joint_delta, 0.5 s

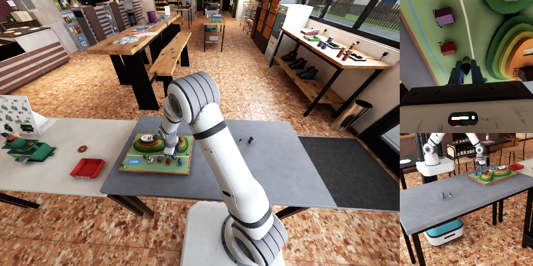R joints -44 39 109 0 31 -41, 427 351 53, 1 0 -100, 100 -9 0, 17. Torso joints 556. Base. Camera 2 157 746, 67 6 -74, 9 -100 0

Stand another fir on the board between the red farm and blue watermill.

R500516498500486500493 B500500500
